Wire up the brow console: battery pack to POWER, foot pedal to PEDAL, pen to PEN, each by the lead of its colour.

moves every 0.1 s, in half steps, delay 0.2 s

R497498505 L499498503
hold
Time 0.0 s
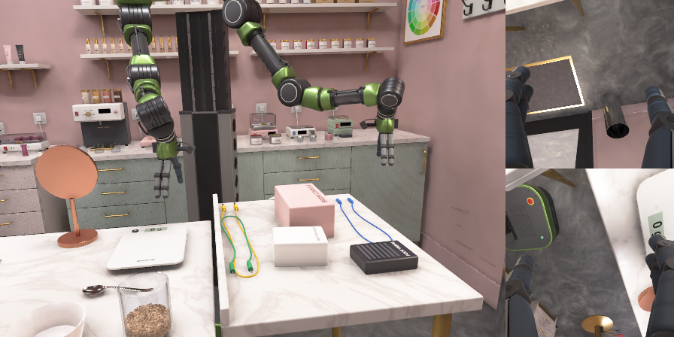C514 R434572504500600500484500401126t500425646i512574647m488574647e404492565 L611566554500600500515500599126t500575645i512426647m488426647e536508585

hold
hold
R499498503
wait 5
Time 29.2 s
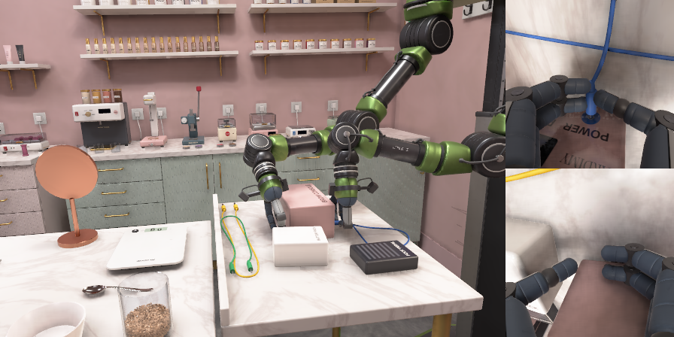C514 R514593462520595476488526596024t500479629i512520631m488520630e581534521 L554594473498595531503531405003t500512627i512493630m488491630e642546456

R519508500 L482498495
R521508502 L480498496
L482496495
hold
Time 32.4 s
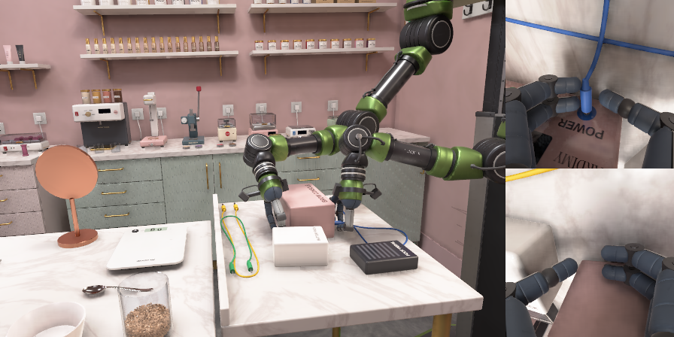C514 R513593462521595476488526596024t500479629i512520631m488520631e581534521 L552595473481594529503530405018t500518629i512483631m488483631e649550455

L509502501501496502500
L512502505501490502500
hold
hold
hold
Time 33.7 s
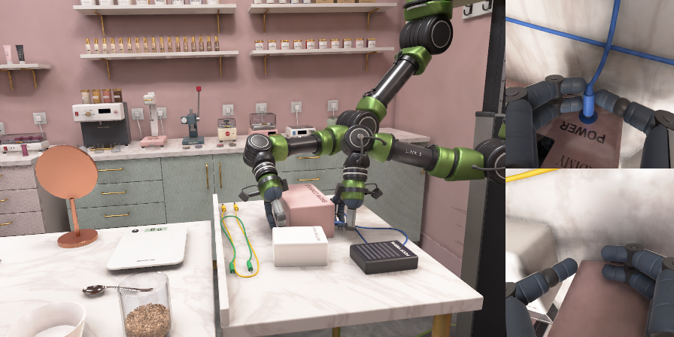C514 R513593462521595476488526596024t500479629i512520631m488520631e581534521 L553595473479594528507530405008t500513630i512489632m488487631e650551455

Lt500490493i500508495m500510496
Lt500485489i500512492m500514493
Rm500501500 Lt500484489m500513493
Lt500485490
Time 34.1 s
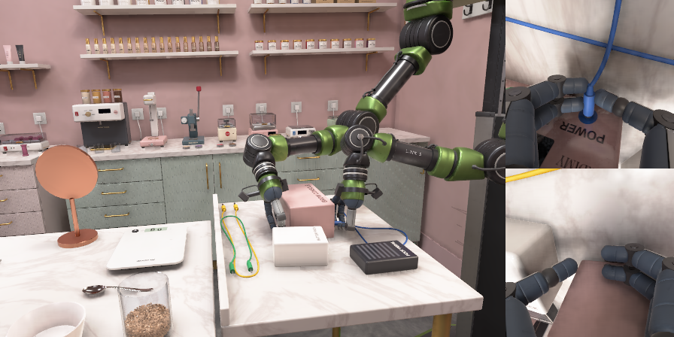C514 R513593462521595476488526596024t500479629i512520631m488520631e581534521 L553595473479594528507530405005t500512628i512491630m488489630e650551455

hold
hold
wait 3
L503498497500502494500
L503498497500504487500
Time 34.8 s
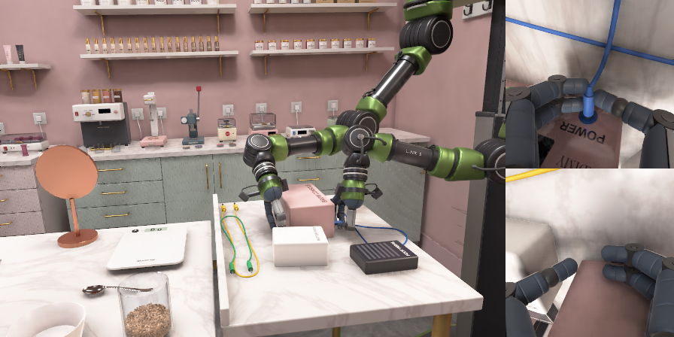C514 R513593462521595476488526596024t500479629i512520631m488520631e581534521 L553595473479594528507530405004t500511628i512491630m488489630e650551455

L503496497501506483500
L503496497502506480500
R506502500m500500499 L499496498
R511502501 L497496497501502491500
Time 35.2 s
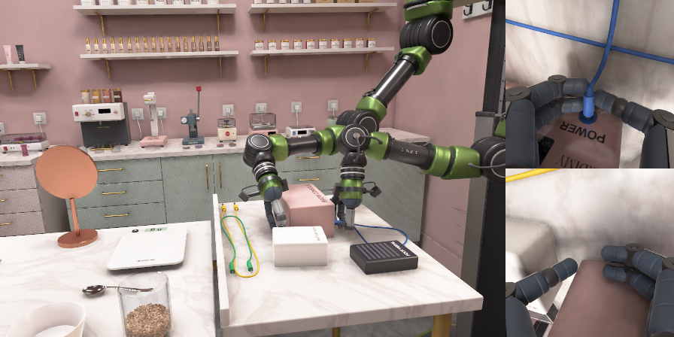C514 R513593462521595476488526596024t500479629i512520631m488520631e581534521 L554595473488595529507530405004t500511628i512491630m488489630e646549456

R513504500 L493498498
R515504500 L491498497
R519506500 L489498497
R523508501m500499501 L486498496
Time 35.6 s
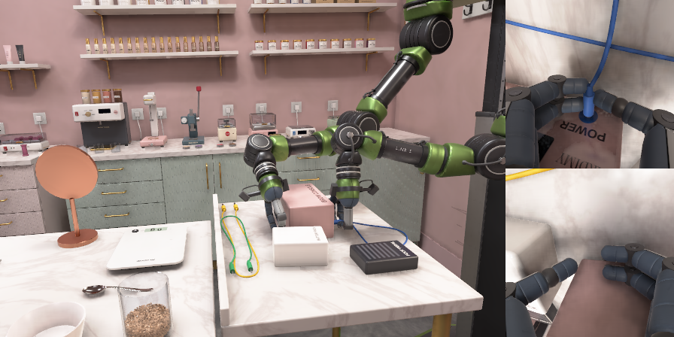C514 R514593462520595476487526596024t500479629i512520631m488520630e582535521 L553594473492595530508530405004t500511628i512491630m488489630e644547456

R526508502 L484498495
R528510502 L482496495
R527510500
hold
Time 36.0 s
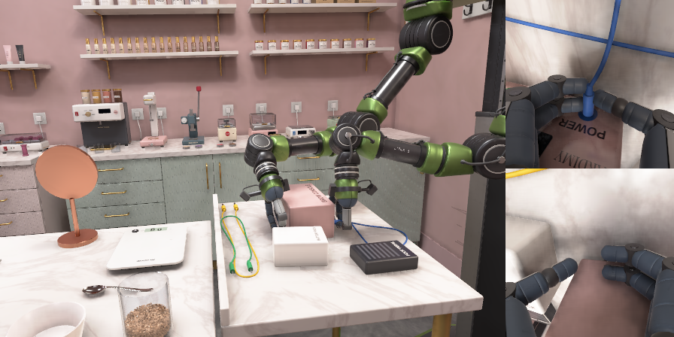C514 R514593462520595476486527595024t500479629i512520631m488519630e583536521 L552595473492595530508530405004t500511628i512491630m488489630e643547456

hold
R521510500m500501502
R508504499 L495496497
R497500497 L501496497
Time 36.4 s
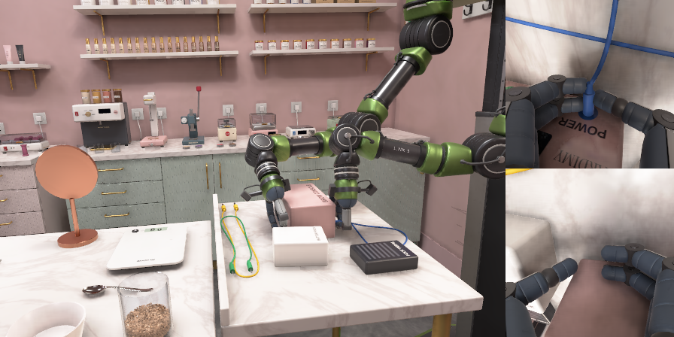C514 R515593462520595477486526595024t500479629i512520631m488519630e583536521 L553595473492595530508530405004t500511628i512490631m488489630e643547456

R494500495 L504498499
Rm500501501 L502498499
R497500499
hold
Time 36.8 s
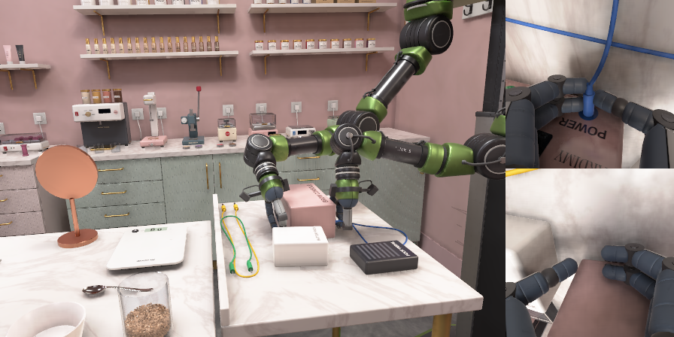C514 R514594462521595477487526596024t500479629i512520631m488520632e581534521 L553595473491595530508530405004t500511628i512491631m488489630e644547456

Rm500500499
hold
Lt500487491
R501500497 Lt500492494i500507495m500508496
R499498498 Lt500502499i500497498m500498499
R497484499 Lt500509501i500490500m500492500
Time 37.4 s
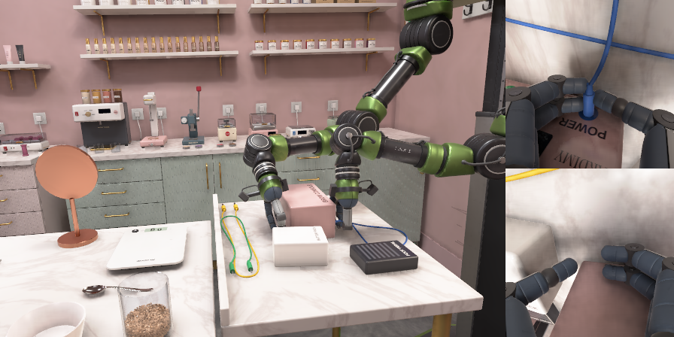C514 R513593462521595476488526596024t500479629i512520631m488520631e581534521 L553595473491595530508530405005t500511628i512491631m488489630e644547456

R497470499 L501496497t500510502i500489500m500491500
R496460499 L506484494t500509502
R497458499 L512472490t500504501i500496500
R499470498 L515462487t500501500i500499500
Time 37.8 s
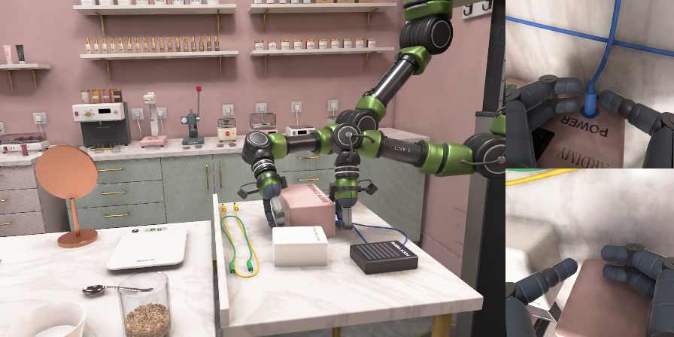C514 R512589462521595476488526596024t500479629i512520631m488520631e581533521 L553593473491595530507530405025t500522629i512480630m488480630e643547456

L514462485t500499500
L511474488
hold
hold
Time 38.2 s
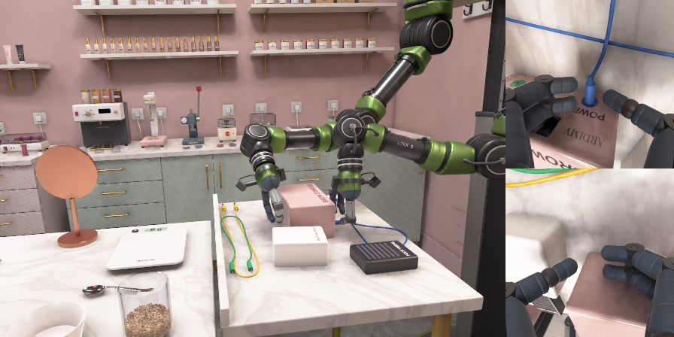C514 R512586462521595476488526596024t500479629i512520631m488520631e580533520 L554588471491595530508530405025t500522629i512480630m488480630e644548455

hold
L504500499
R504498499
hold
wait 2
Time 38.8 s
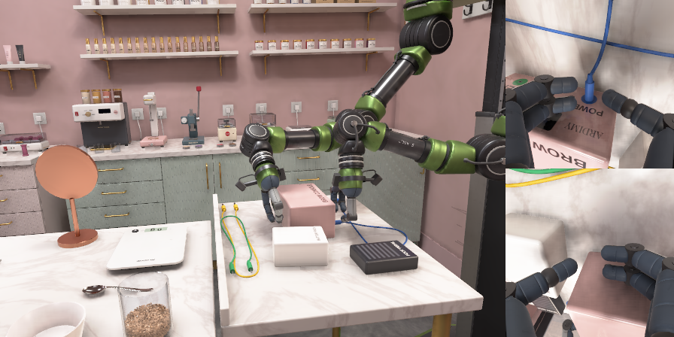C514 R512586461521595476488526596024t500479629i512520631m488520631e580533520 L554587471491595530508530405025t500521629i512480630m488480630e644548455

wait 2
R495500523500502500500 L509496510499510503500
R485500551500506500500 L516492522499520504500
R472498591500512500500 L522488541499534509500
R464496623502516499500 L526484557497546511500
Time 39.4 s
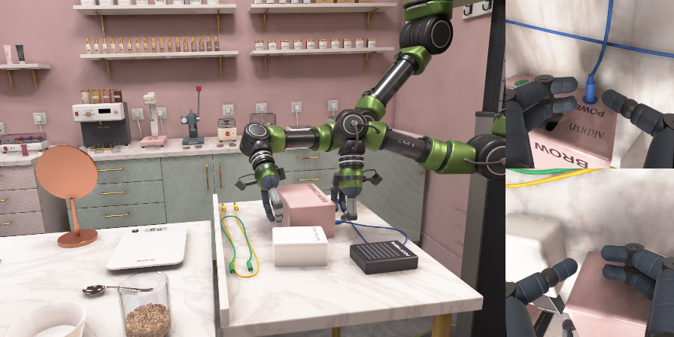C514 R511586464520595476489526596024t500479629i512520631m488520631e580533522 L555587472492595530504530405025t500521629i512480630m488480630e645548455

R457494648502522499500 L532482567495558512500
R456494665503524497500 L534482575494566513500
R460496677501530497500 L533484576491570511500
R468494682502532499500 L531488576489570512500
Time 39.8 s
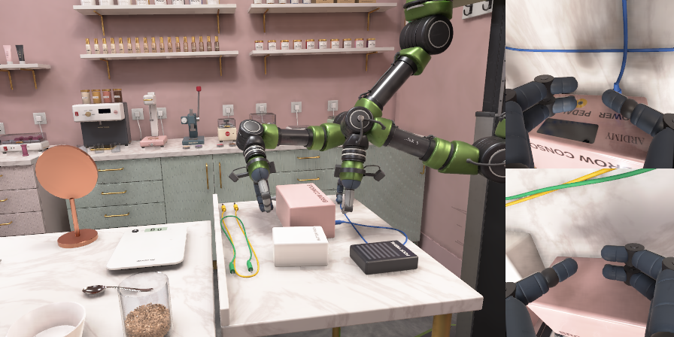C514 R504585485518595475499526597024t500479629i512520631m488520631e580536532 L559584482494595530475527407025t500521629i512480630m488480630e650551458

R477494686501538504500 L526492576488570510500
R487494685500540506500 L524496576488570508500
R494492685500542506500 L520500576486572509500
R498492685499542504500 L518504576485572507500
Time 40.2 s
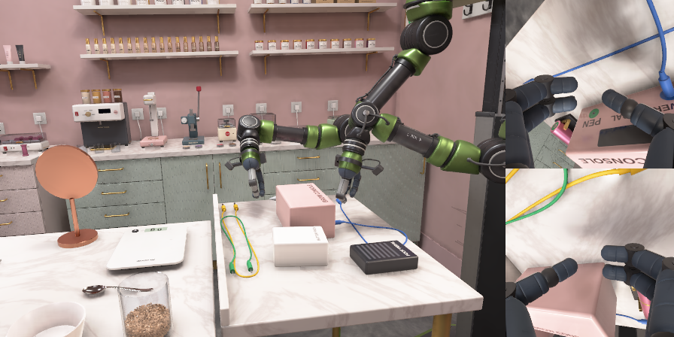C514 R498584515512595471517526595024t500479629i512520631m488520631e583541545 L563582495500597524440519422025t500521629i512480630m488480630e654552462

R503492686501542502500 L514508577485572507500
R505492685501544502500 L513514580485570507500
R506492685502542499500 L510518583485570507500
R508492682502540499500 L510522585485568505500
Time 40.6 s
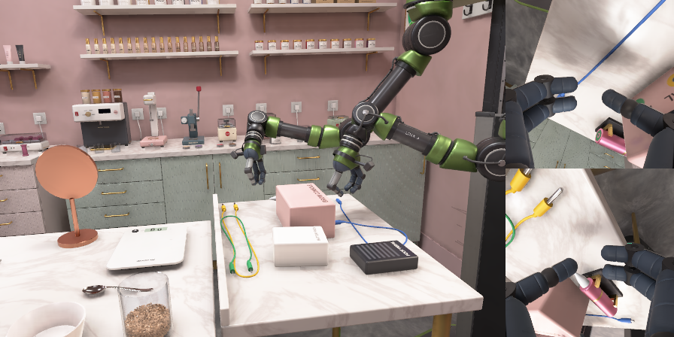C514 R498583544504595469538527588024t500479629i512520631m488520631e589544557 L565583507504599515414512450025t500521629i512480630m488480630e655552466

R509492673501538497500 L510524583485564505500
R509492659501534497500 L510524577487558504500
R508492630501526497500 L507522563489548504500
R506494599501520497500 L506518546492536502500
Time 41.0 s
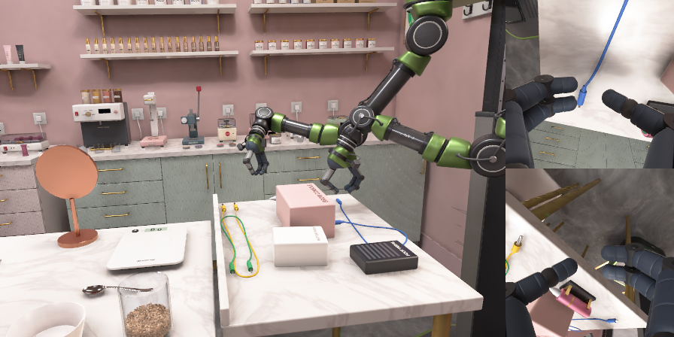C514 R498582572498595469557527578024t500479629i512520631m488520631e591543567 L567587520506600505402506483025t500521629i512480630m488480630e655550471

R506496559 L505510528496522501500
hold
R505498509500502500500
hold
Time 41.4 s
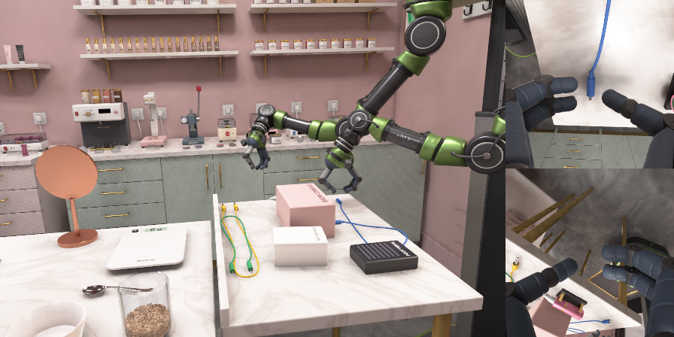C514 R498581585496595469563526573024t500479629i512520631m488520631e591542572 L567589526505600500400505499025t500521629i512480630m488480630e654549474

hold
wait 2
L503502497
R503498495
L503502495
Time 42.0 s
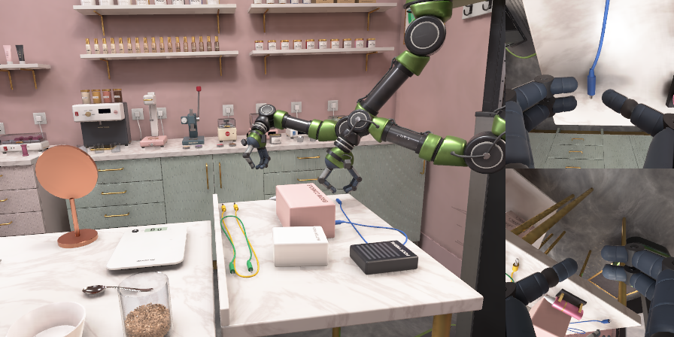C514 R498581586496595469564526572024t500479629i512520631m488520631e591542572 L567589526505600500400505499025t500521629i512480630m488480630e654549474

hold
hold
hold
L503520501
L503536503500498500500
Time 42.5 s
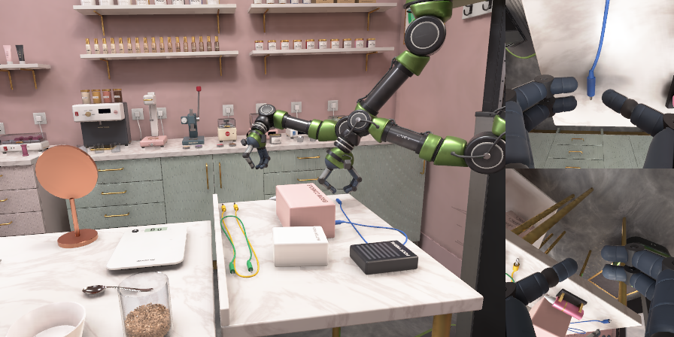C514 R498581585496595469564526572024t500479629i512520631m488520631e591542572 L567589526505600500400505499025t500521629i512480630m488480630e654549474

L504546505
L503546503
L504544501
L504540499
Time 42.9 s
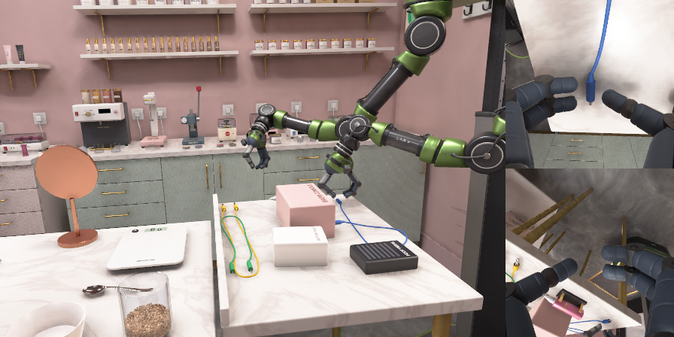C514 R498581585496595469564526572024t500479629i512520631m488520631e591542572 L567595527506600500400506499025t500521629i512480630m488480630e654549474

L503528497
hold
L505512496500498500500
hold
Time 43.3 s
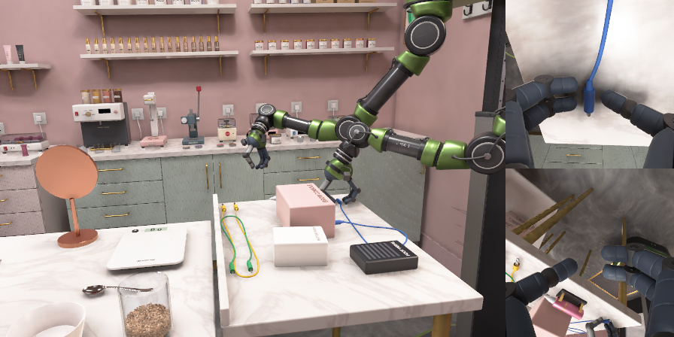C514 R498581585496595469564526572024t500479629i512520631m488520631e591542572 L567599527505600500400505498023t500520628i512480630m488480630e655549474

Lt500502502
L508510498499500498500
Lt500498502i500504500m500504500
Lt500497502i500505500
Lm500505500
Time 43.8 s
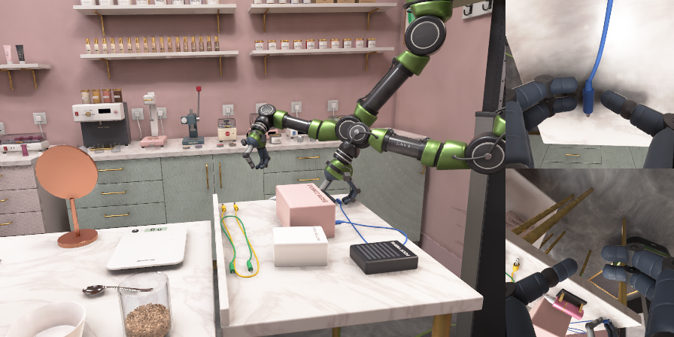C514 R498581585496595469564526572024t500479629i512520631m488520631e591542572 L567599527504600500400504498023t500520628i512480630m488480630e655550474

Lt500497501i500505500m500505500
L507510496t500497501i500505500m500505500
Lt500497501i500505500m500505500
L507510496t500497501i500505500m500505500
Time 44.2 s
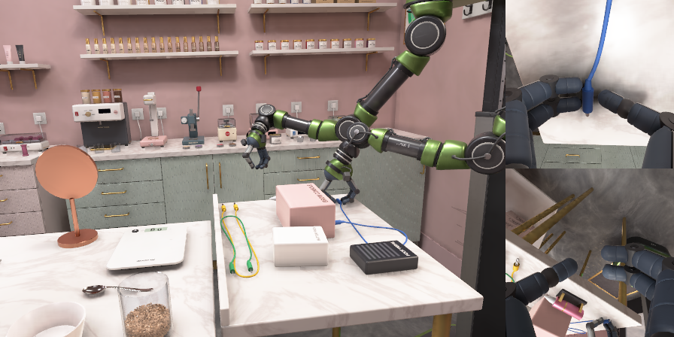C514 R498581585496595469564526572024t500479629i512520631m488520631e591542572 L566599527504600500400504498014t500516628i512485630m488485630e655549474

Lt500497501i500505500m500505500
Lt500502501i500505500m500499500
Lt500498500i500502499m500502499
Lt500494497i500504497m500505497
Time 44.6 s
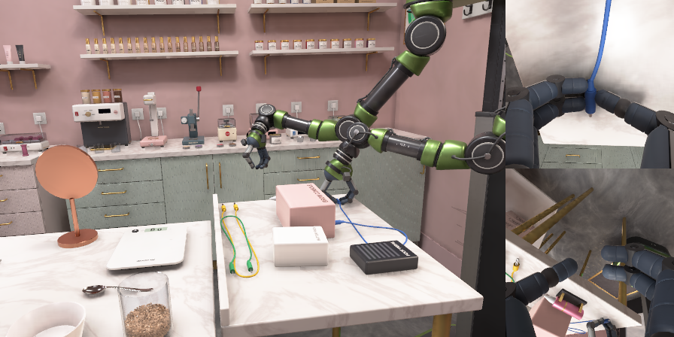C514 R498581585496595469564526572024t500479629i512520631m488520631e591542572 L566599527505600500400505498007t500514628i512491631m488490631e655549474

Lt500490495i500506496m500508496
Li500506496
Li500507496
hold
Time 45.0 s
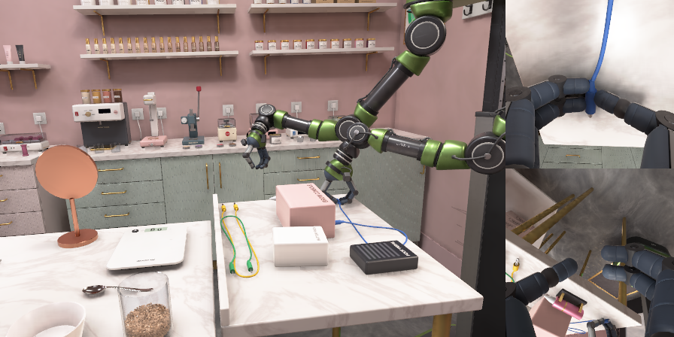C514 R498581585496595469564526572024t500479629i512520631m488520631e591542572 L567599527505600500400505498005t500512627i512491630m488490630e655549474

hold
Rt500491500i500509500m500509500 L505504496
R503498497t500483507i500517507m500517507 L505502496
R503488497t500479516i500523516m500523516 L505496496
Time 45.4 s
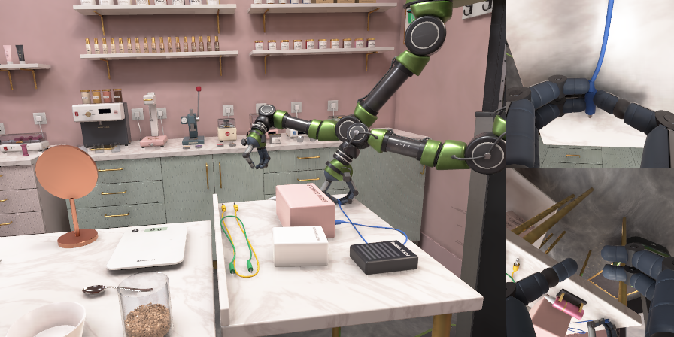C514 R498581585496595469564526572025t500478629i512520631m488521631e591542572 L567599527505600500400505498004t500512627i512491630m488490630e655549474

R504476499t500477514i500526514m500525514 L505490496
R504468499t500475509i500523508m500522508 L505484496
R503464497t500479503i500520502m500519502 L503480497
R504460492 L504474486503494501500
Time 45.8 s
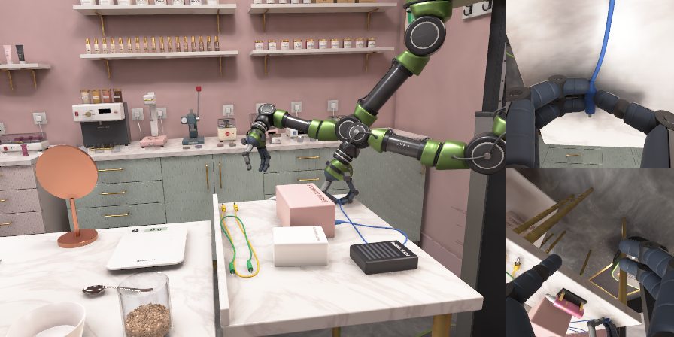C514 R498579585496595469564526573079t500452644i512548646m488548646e590541572 L567598527505600500400505498004t500512627i512491630m488490630e655550474

R503456482502496499500 L504468473507488502500
R501462456504490499500i500502500 L504462453511478503500
R497470423506484500500 L504454434516468503500
R495484384508476498500 L505450417520460504500
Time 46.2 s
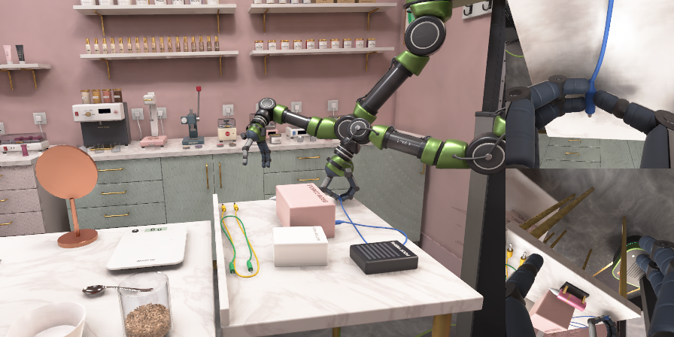C514 R498573584496595469563526573111t500435646i512564647m488563647e589541572 L567594525505600502400505494004t500512627i512491630m488490630e656551472

R492494356511470496500 L505446404522454503500
R491502335511466494500 L506448395523452501500
R492506324513464494500 L505452391521450502500
R493506320512462492500 L504458387521450500500
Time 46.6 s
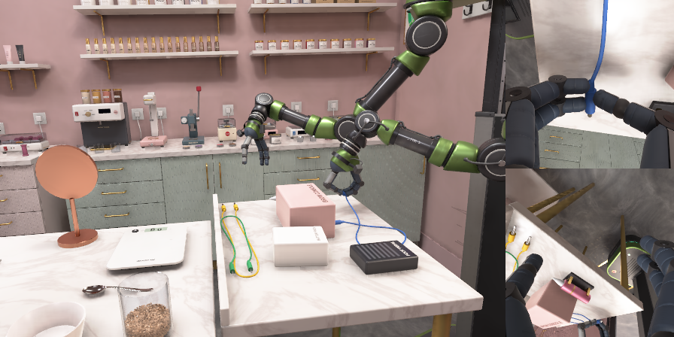C514 R497570567501596474553522582112t500435646i512564647m488563647e586541563 L567586513501599514404504474004t500512627i512491630m488490630e660554465

R494508317512462492500 L501464384519450500500
R494506317510464493500 L498470381518450498500
R497508318512464490500 L495476380518448496500
R501508319512466490500 L493482378517448495500
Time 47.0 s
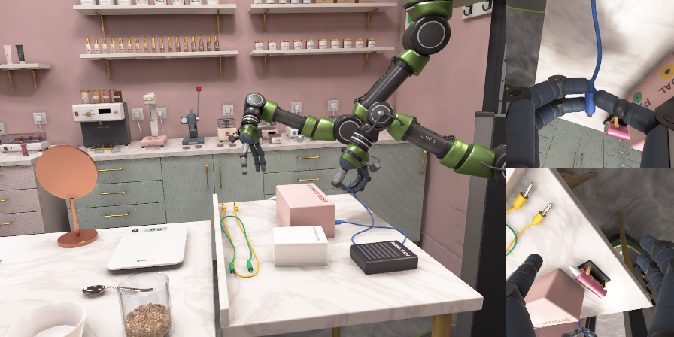C514 R495571539510598482536514592112t500435646i512564647m488563647e581538551 L567579496495597525414509449004t500512627i512491630m488490630e663556458

R503506319512468490500 L488488378517448495500
R507506319513470489500 L482496378517448493500
R512504320513470489500 L476504380514450491500
R519504324513474494500 L469518382515450487500
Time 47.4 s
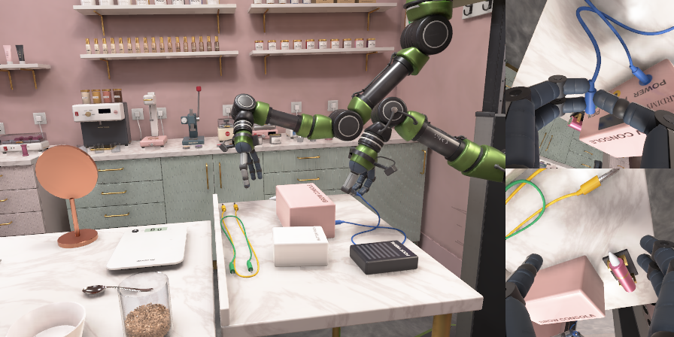C514 R495573511519598490519506598112t500435646i512564647m488563647e574531536 L565576477490594532432517428004t500512627i512491630m488490630e663556453

R525504328512476498500 L461534384514452485500
R536506331509482508500 L452550389514454479500
R547508332505486517500 L448562395513456475500
R560510332502490525500 L447566406514460472500
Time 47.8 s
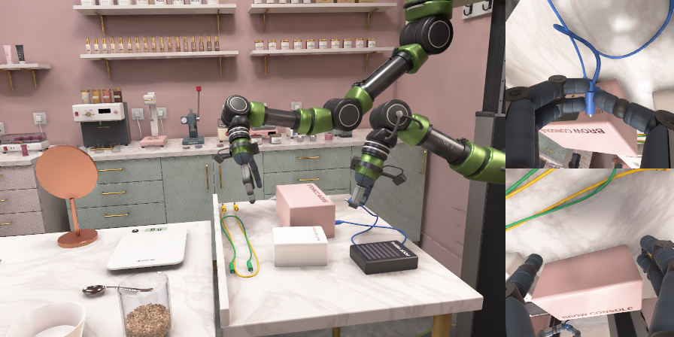C514 R497573483523597501505498600112t500435646i512564647m488563647e570522521 L560579459487592537455528415004t500512627i512491630m488490630e657554447

R567512334497494530500 L451564419514466470500
R570512345495496529500 L458556434512472473500
R567510361493498523500 L465546450509478476500
R557508388495500516500 L475536462506484479500
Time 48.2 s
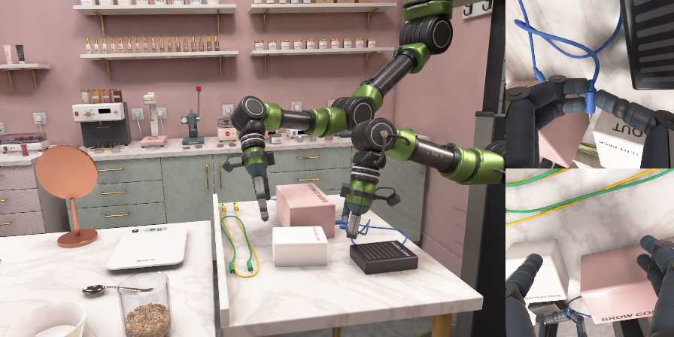C514 R505575457510599503500497600112t500435646i512564647m488563647e579526509 L551589444493590542479540411004t500512627i512491630m488490630e644548442

R544508415495500512500 L483526474503490484500
R527506447 L491516484503494489500
hold
L501504496
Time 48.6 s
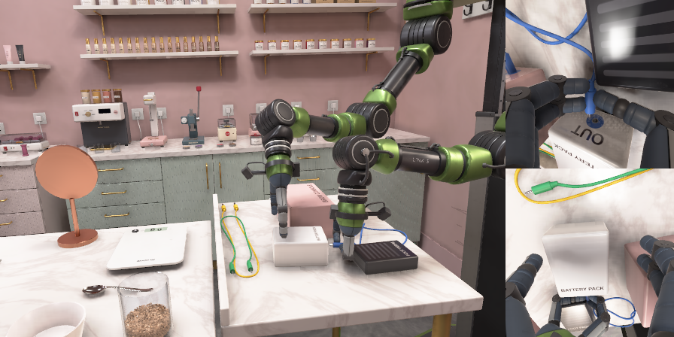C514 R514576439501600500499500600112t500435646i512564647m488563647e585528503 L547594438499589545492545411004t500512627i512491630m488490630e636542439

hold
hold
hold
R506518498500502500500
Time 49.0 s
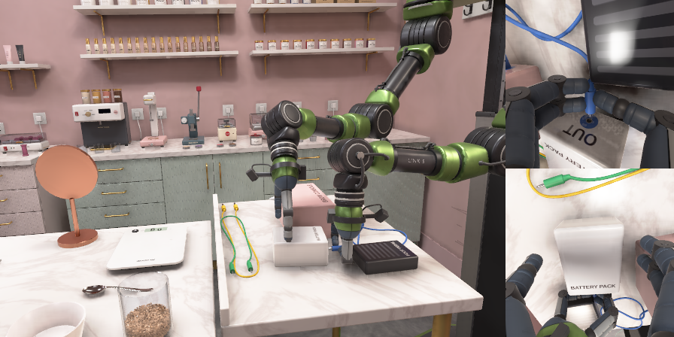C514 R514577437500600500499500600112t500435646i512564647m488563647e585528503 L546595438500589546494546411004t500512627i512491630m488490630e635541438

R510536499
R512552498502502499500
R510556499
R508554499
R504548499500502500500
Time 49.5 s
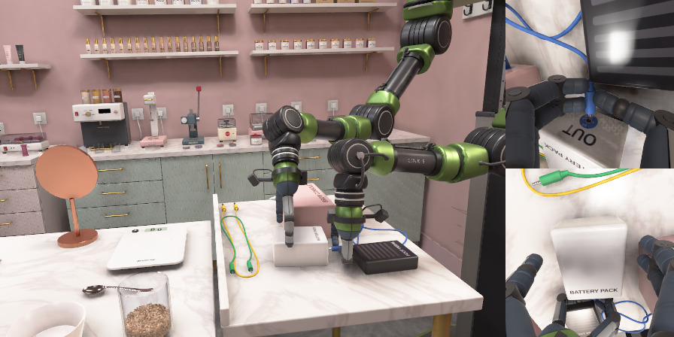C514 R516582437500600500500500600112t500435646i512564647m488563647e586529503 L546595438500589546494546411004t500512627i512491630m488490630e635541438

R504534499
hold
hold
hold
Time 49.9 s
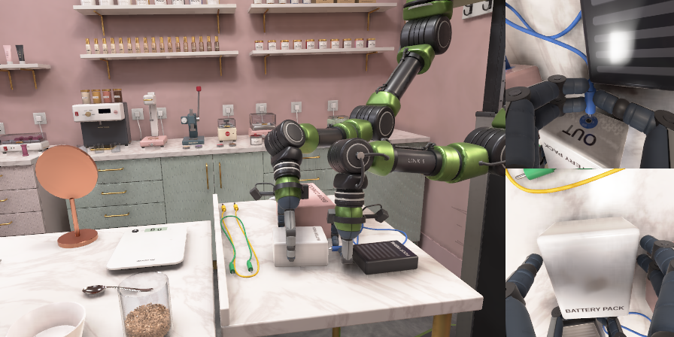C514 R516589437500600500501500600112t500435646i512564647m488563647e587530503 L546595438500589546494546411004t500512627i512491630m488490630e635541438

hold
hold
hold
R499502498
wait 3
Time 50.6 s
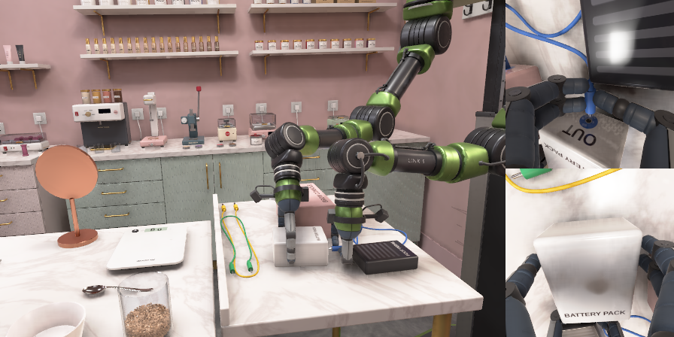C514 R516589437500600500501500600112t500435646i512564647m488563647e587530503 L546595438500589546494546411004t500512627i512491630m488490630e635541438

R502502499
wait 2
Rt500504500i500496500m500496500
hold
Rt500504500i500496500m500496500
Rt500504500i500496500m500495500
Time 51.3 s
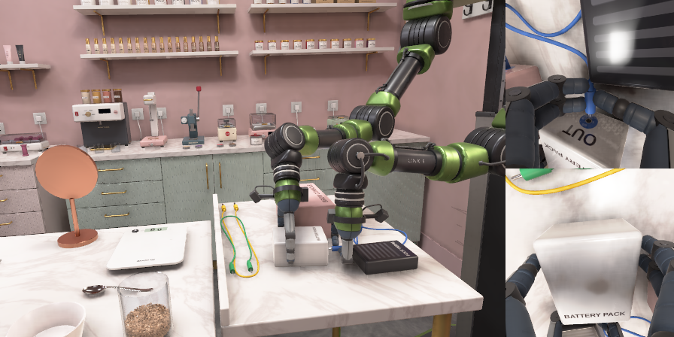C514 R516589438500600500501500600106t500438646i512561647m488561647e587530503 L546595438500589546494546411004t500512627i512491630m488490630e635541438

Rt500504500i500495500
Rt500504500i500495500m500495500
Rt500504500i500495500m500495500
Rt500504500i500495500m500495500
Rt500504500i500495500m500495500
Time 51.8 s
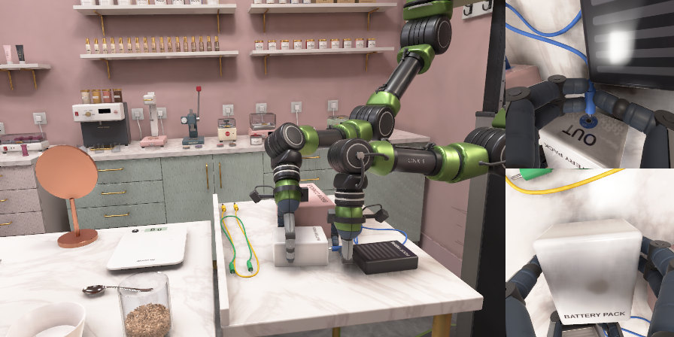C514 R516589438500600500501500600095t500443646i512556647m488555647e587530503 L546595438500589546494546411004t500512627i512491630m488490630e635541438

Rt500504500i500495500m500495500
Rt500504500i500499500m500501500
Rt500505500i500496500m500496500
Rt500519499i500485500m500485500
Rt500531496i500475498m500474498
Rt500535495i500472498m500471498
Rt500536494i500470497m500469497
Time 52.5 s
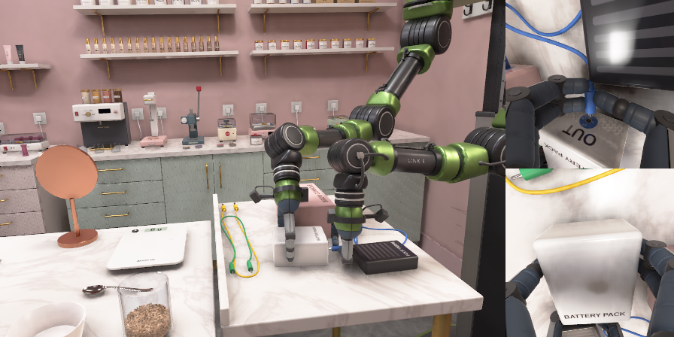C514 R516589437500600500501500600084t500450645i512550646m488550646e587530503 L546595438500589546494546411004t500512627i512491630m488490630e635541438

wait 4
L499500498
L496500499
L492500501
L492500501
L494500500
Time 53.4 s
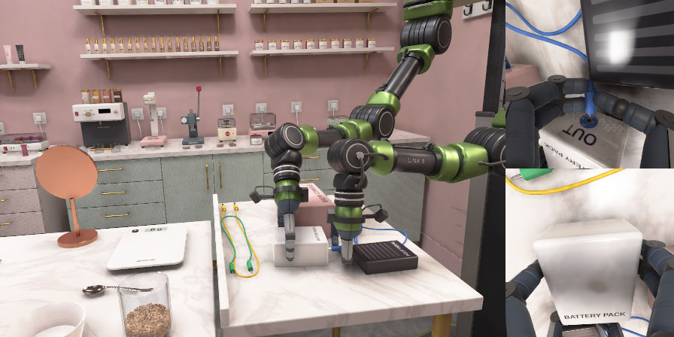C514 R516589437500600500501500600084t500450645i512550646m488550647e587530503 L546595438500589546494546411004t500512627i512491630m488490630e634541438

L496498499
hold
Lm500508496
hold
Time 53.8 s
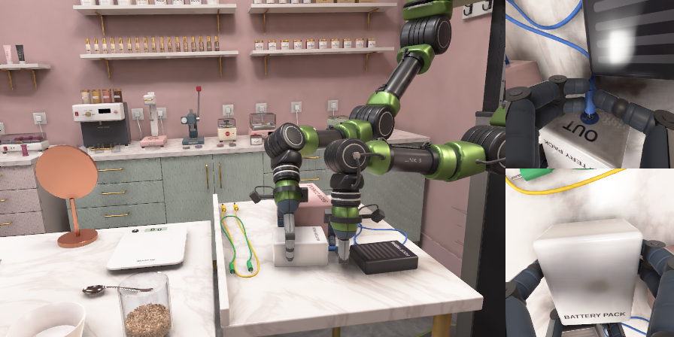C514 R516589437500600500501500600084t500450645i512550646m488550647e587530503 L544595438501589546494546411003t500511626i512492630m488490630e633540438

Lt500496498i500505497m500506497
hold
hold
R508502499t500535495i500471497m500471497 L496500499
